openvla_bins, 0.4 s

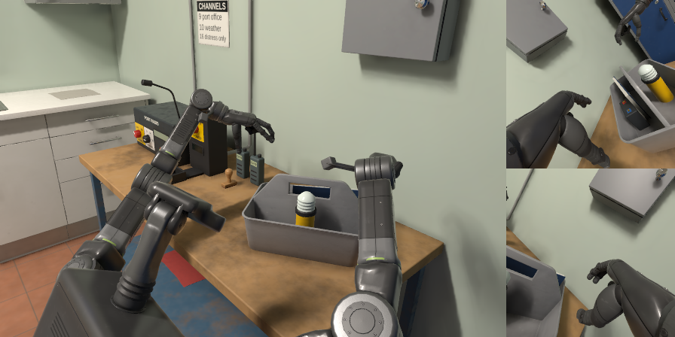R 305 41 962, 18 59 79, 40 -78 48, 60, tips 15 9 124, 24 84 125, 6 84 125, -10 40 66, -21 39 59. L 7 -79 1250, 41 82 39, -91 32 27, 96, tips 15 12 123, 24 -104 125, 6 -106 125, -10 -40 66, -22 -39 59. Camera 667, 1 -92 -39

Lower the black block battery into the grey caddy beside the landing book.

done
